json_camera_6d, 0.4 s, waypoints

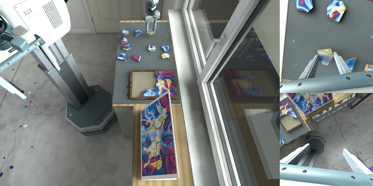R -334 -43 534, 0 50 87, -58 71 -40, 128. L 94 -543 1403, 0 50 87, -92 34 -19, 57. Base. Camera 1004, 0 -50 -87
{"right": {"position": [-0.334, -0.043, 0.534], "rotation": [0.814, 0.506, -0.287, -0.581, 0.706, -0.405], "gripper": 0.128}, "left": {"position": [0.094, -0.543, 1.403], "rotation": [0.385, 0.801, -0.458, -0.923, 0.336, -0.189], "gripper": 0.057}, "base": [0.000, 0.000, 0.000]}

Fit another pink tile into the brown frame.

{"right": {"position": [-0.334, -0.042, 0.534], "rotation": [0.814, 0.505, -0.287, -0.581, 0.706, -0.404], "gripper": 0.128}, "left": {"position": [0.091, -0.418, 1.310], "rotation": [-0.072, 0.865, -0.496, -0.997, -0.063, 0.035], "gripper": 0.047}, "base": [0.000, 0.000, 0.000]}
